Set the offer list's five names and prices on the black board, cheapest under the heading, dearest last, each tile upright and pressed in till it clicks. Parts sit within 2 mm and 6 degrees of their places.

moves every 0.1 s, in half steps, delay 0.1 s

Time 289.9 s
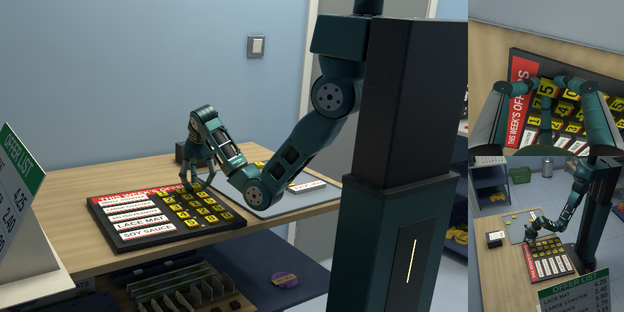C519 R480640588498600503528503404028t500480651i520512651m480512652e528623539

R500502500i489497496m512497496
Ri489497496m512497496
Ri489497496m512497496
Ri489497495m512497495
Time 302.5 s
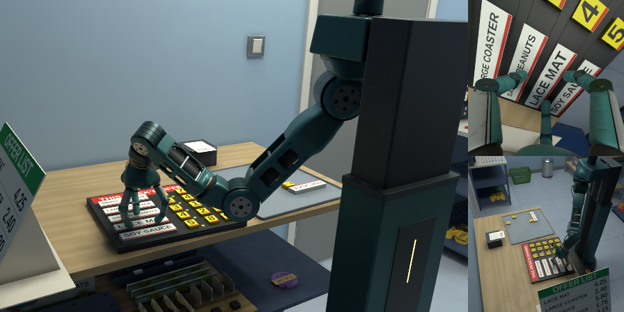C519 R449639525500600500545500411076t500453653i540523653m460523653e512618512

hold
R500494500e500494500
R500484500e500484500
R500472500e500472500
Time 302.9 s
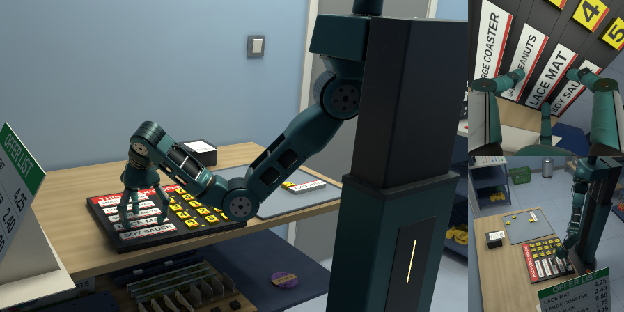C519 R449638525500600500545500411080t500452653i542524652m458524653e512616512

R500464500e500464500
R500456500e498458499
R500450500e496456499
R500454500e498458499
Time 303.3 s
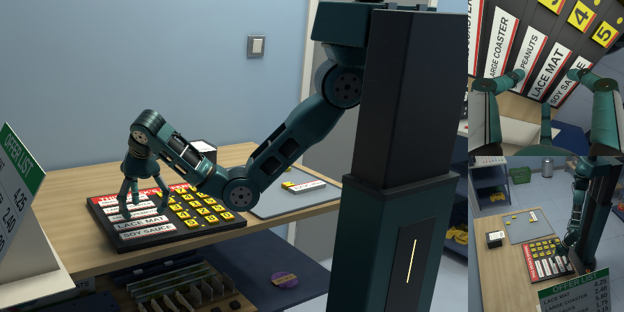C519 R449629525500600500545500411080t500452653i542524652m458524653e511607511

R500460500e500460500
R500460500e500460500
R500458500e500460500
R500460500e500460500
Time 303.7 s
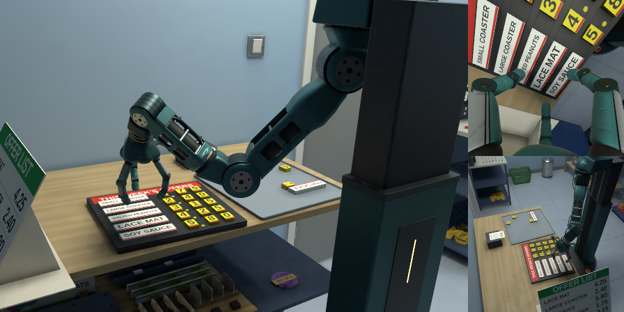C519 R449620525500600500545500411080t500452653i542524652m458524653e511598511

R500462500e500460500
R500462500e502460501
R500460500e502460501
R500460500e500460500
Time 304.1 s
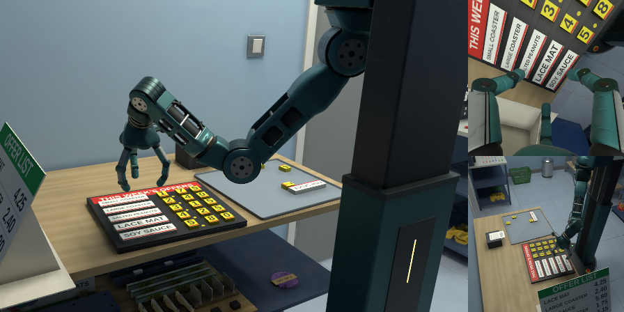C519 R449611525500600500545500411080t500452653i542524652m458524653e511589511

R500458500e500460500
R500458500e500460500
R500460500e502460501
R500462500e502460501
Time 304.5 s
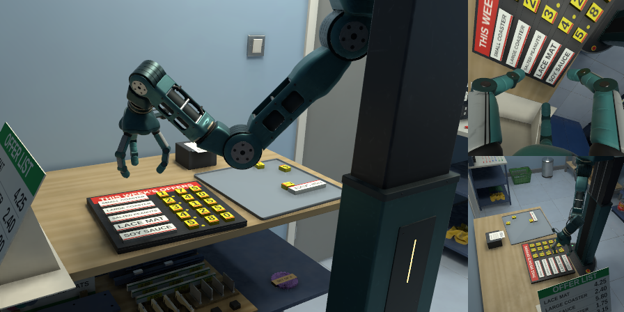C519 R449602525500600500545500411080t500452653i542524652m458524653e511581511

R500460500e502460501
R502460501e500460500
R502460501e500460500
R500466500e504462500
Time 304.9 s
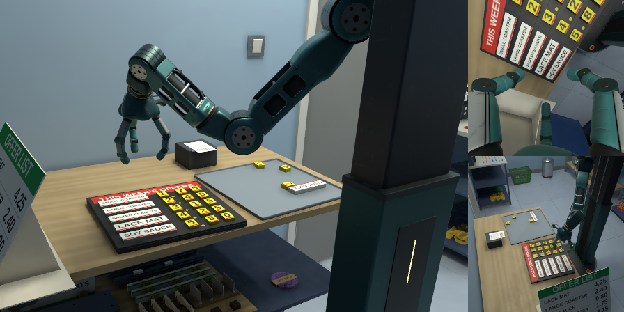C519 R449593525500600500545500411080t500452653i542524652m458524653e511572511

R500476500e506466500
R500488500
hold
hold
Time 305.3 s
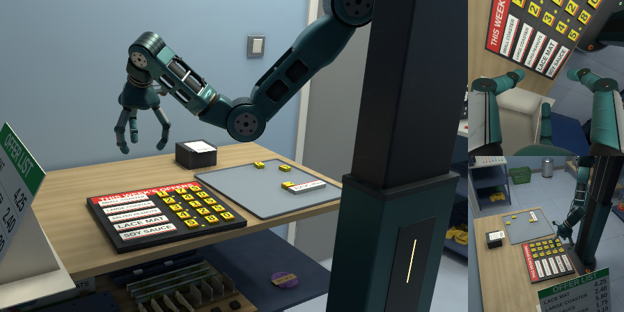C519 R449589525500600500545500411080t500452653i542524652m458524653e512567512

R499504502498508506500
R499512504494516510500
R495520507489528517500
R492524510484538524500
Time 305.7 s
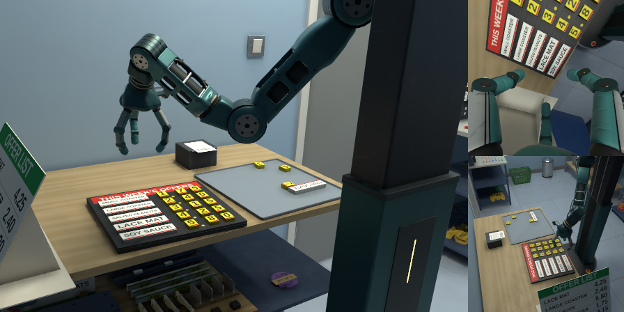C519 R449591526495600497537499407080t500452653i542524652m458524653e514569513

R491532514478550530500
R490538515473560537500
R492542516470566540500
R496542516470570540500
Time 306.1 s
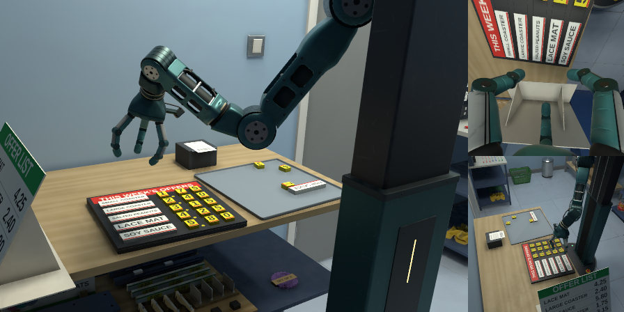C519 R446598528467594488500487401080t500452653i542524652m458524653e524575516

R500540517470572540500
R502540516468572539500
R509538516465572540500
R514534518466572538500
